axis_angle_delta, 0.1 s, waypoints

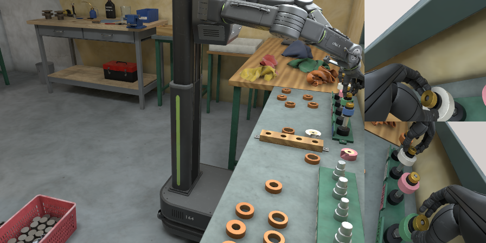R 609 -53 143, -1 -2 -100, 60 80 -2, 32, tips 13 17 105, 20 62 106, 5 61 105, -8 34 55, -18 33 50. L 609 145 139, 0 -1 -100, -85 -52 1, 30, tips 12 -18 104, 20 -61 105, 5 -61 105, -8 -35 52, -18 -33 47. Base. Camera 442 -1352 563, -35 83 -43, 92 39 0

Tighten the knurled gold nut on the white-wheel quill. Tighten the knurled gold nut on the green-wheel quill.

right position: 0.0 -0.2 0.0; rotation: 0.03 0.00 1.00 36.1; gripper: 3.2; thumb: 0.0 0.0 0.0; index: 0.1 0.0 -0.1; ring: 0.0 0.1 0.0; little: 0.0 0.0 0.0
left position: 0.1 -0.1 0.0; rotation: 0.01 0.00 1.00 27.2; gripper: 3.0; thumb: 0.0 0.0 0.0; index: 0.0 0.0 0.0; middle: 0.0 -0.1 0.1; ring: 0.0 0.0 0.2; little: 0.0 0.0 0.0
base: 0.0 0.0 0.0
